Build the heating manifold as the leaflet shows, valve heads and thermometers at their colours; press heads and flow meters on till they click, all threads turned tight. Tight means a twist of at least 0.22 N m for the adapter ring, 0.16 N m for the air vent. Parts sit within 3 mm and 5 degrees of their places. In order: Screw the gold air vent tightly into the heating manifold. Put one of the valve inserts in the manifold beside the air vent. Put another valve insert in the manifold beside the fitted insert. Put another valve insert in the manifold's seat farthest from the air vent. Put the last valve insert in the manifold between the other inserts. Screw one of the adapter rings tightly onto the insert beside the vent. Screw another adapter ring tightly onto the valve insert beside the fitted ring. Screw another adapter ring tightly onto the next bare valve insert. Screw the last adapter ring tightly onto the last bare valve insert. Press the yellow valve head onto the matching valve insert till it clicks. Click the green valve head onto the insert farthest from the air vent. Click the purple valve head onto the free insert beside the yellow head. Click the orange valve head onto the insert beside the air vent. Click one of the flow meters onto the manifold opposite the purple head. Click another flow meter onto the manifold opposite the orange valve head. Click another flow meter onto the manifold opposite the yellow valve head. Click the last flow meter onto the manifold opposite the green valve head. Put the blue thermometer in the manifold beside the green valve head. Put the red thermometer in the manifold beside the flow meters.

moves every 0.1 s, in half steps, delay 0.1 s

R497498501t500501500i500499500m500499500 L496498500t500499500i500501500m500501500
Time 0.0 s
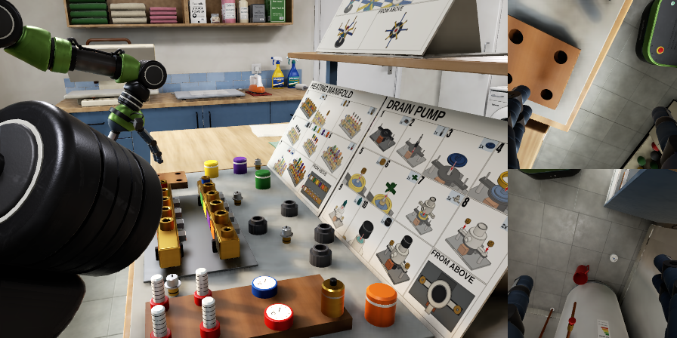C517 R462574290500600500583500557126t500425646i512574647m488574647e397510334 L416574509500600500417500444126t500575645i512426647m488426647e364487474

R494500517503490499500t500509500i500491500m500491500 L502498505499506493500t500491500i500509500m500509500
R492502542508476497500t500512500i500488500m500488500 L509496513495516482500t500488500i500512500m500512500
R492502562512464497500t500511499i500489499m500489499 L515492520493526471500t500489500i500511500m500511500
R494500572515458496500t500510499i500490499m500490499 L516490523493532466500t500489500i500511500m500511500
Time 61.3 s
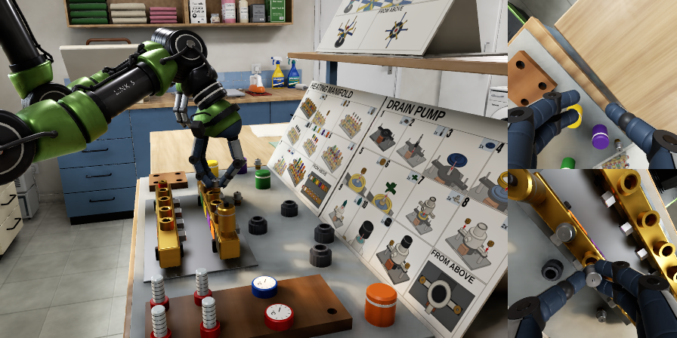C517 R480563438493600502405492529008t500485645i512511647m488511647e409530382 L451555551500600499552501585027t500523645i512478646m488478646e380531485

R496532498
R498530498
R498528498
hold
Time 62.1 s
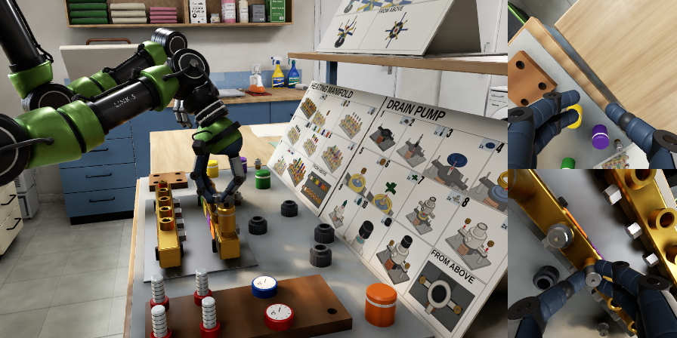C517 R480571438492600503405491529008t500485645i512511647m488511647e408531381 L451555551500600499552501585027t500523645i512478646m488478646e380531485

Rt500501500i500500501m500499500
R498498498t500499500i500502500m500502500
R498492498t500497500i500503500m500503500
R498470498t500496499i500504499m500504499
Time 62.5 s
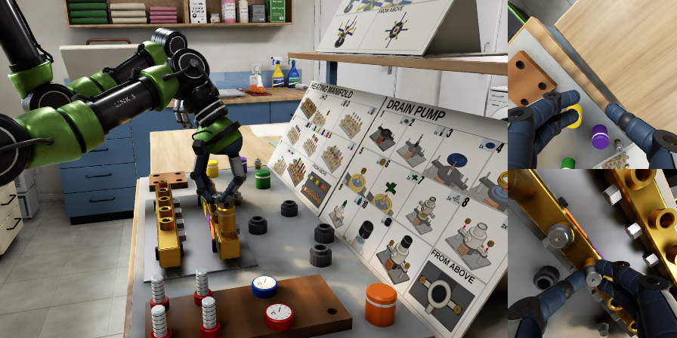C517 R480571438492600503405491529011t500484646i512512647m488512648e408531381 L451555551500600499552501585027t500523645i512478646m488478646e380531485

R500448506500502500500t500501500i500499500m500499500
R507448539498510496500t500493500i500509500m500509500
R516466578496516494500t500495500m500509500
R521494608496522494500m500508499
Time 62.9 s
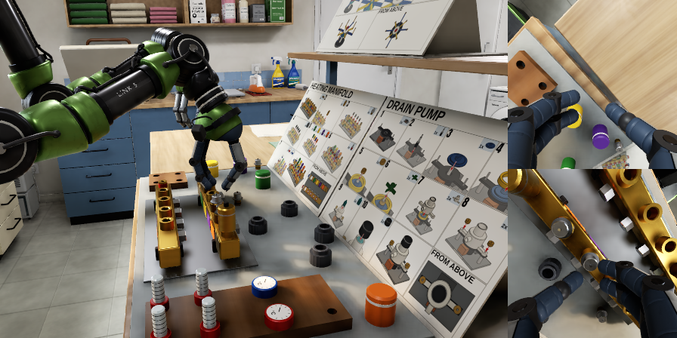C517 R480564441493600503405492531021t500479646i512517647m488517647e409530383 L451555551500600500552500585027t500523645i512478646m488478646e380531485

R526512625497524492500m500503499
R526522628497526492500
R524524622497524492500
R520518602498520494500
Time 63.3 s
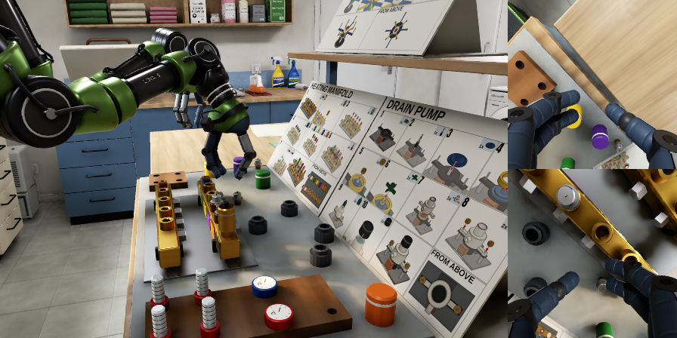C517 R486567465498600500411498546028t500477645i512522647m488522646e420519404 L451555551500600499552501585027t500523645i512478646m488478646e380531485

R514514575498516494500
R508506545
hold
hold
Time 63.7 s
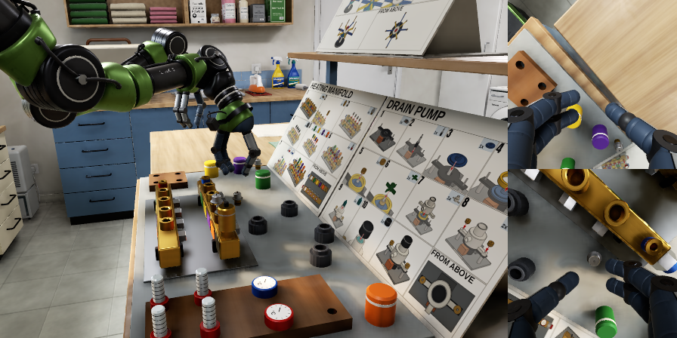C517 R488569475500600499415500552028t500477645i512522647m488522646e423512413 L451555551500600499552501585027t500523645i512478646m488478646e380531485

hold
hold
hold
R498522498
R498544498
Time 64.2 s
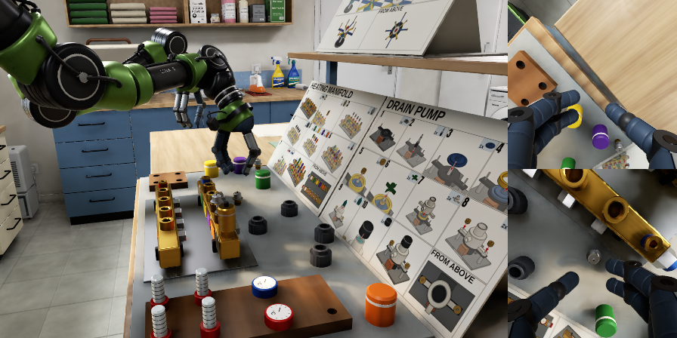C517 R488569475500600500415500552028t500477645i512522647m488522646e424511413 L451555551500600499552501585027t500523645i512478646m488478646e380531485

R498564498
R498568498t500504500i500494499m500496500
R498562496t500505500m500495500
R498546496502500500500i500494499
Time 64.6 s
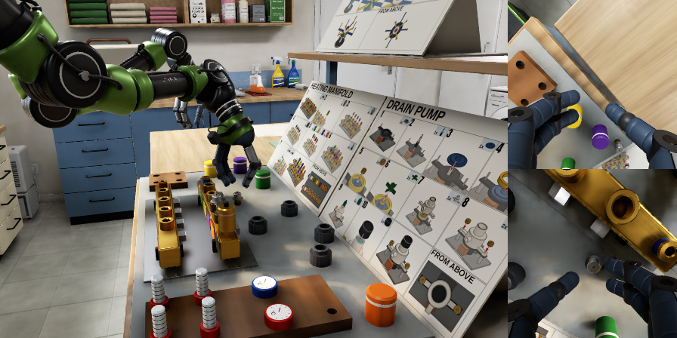C517 R488578476500600499415500552027t500477645i512521647m488521646e424510414 L451555551500600499552501585027t500523645i512478646m488478646e380531485

R498526498t500505500i500495500m500495500
Rt500505500i500496500m500495500
R498502498t500505500i500496500m500495500
Rt500505500i500495500m500495500
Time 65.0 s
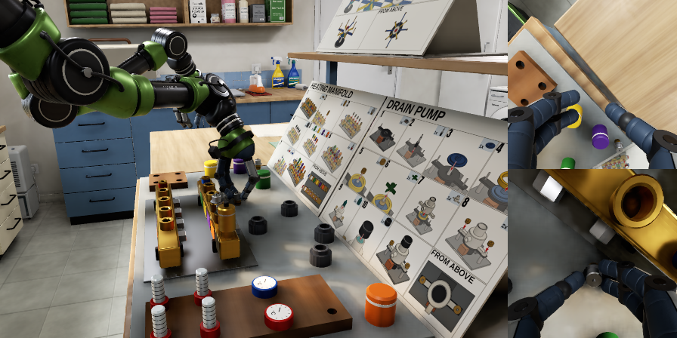C517 R488584476500600500415500552014t500484645i512515646m488515647e425509415 L451555551500600499552501585027t500523645i512478646m488478646e380531485

Rt500499500m500495500
Rt500499500i500499500m500498500
Rt500505498i500497499m500497499
Rt500511496i500495498m500496498
R498488496t500514495i500493497m500493497 L510500497500496500500
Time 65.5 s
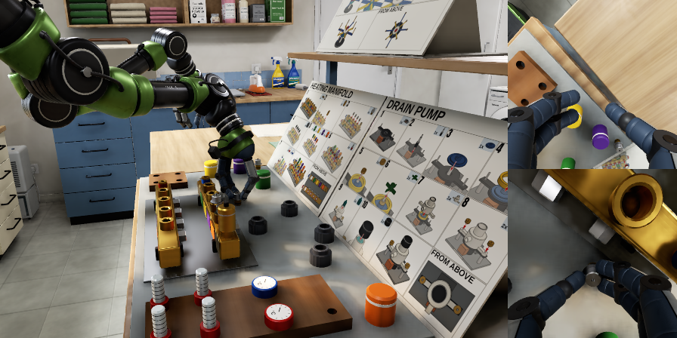C517 R488584476500600500415500552010t500485646i512512647m488512647e425509415 L451555551500600499552501585027t500523645i512478646m488478646e380531485

R498466496t500512495i500492496m500492496 L531506494500492500500
R498438496500498500500t500510496i500490496m500490496 L559514493500484500500
R494418496502492502500 L585524491500476500500
R483414487502484504500 L603528488502472500500
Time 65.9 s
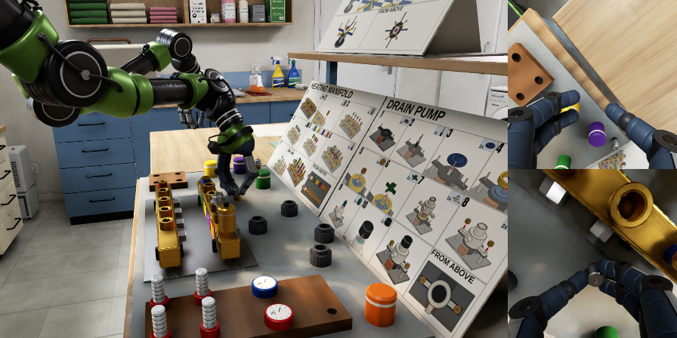C517 R488578475500600500414500552008t500488645i512513647m488513647e424511413 L457557551500600499547501588027t500523645i512478646m488478646e385529487

R468424475504476506500 L611530487502470500500
R453440464504470506500 L614530485502468498500
R439458455504466506500 L614530485502468498500
R436472453501468508500 L613530487502468498500
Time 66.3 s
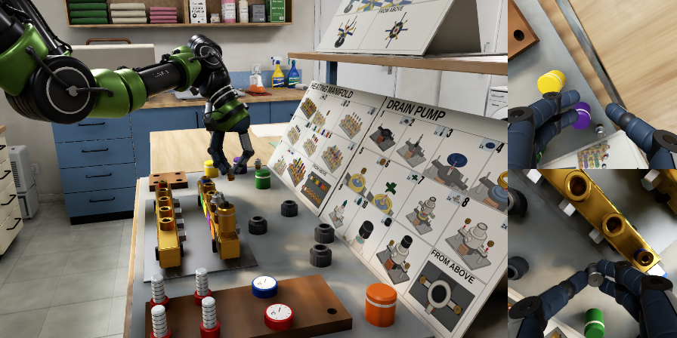C517 R484567473497600502409497542008t500488645i512513647m488513647e420516407 L474562549499600499533501595028t500523645i512478646m488478646e396525489

R441480457501472508500 L611528487502470498500
R458486469502480506500 L599524488500472498500
R477492482 L579520490500478498500
L551512492500484500500
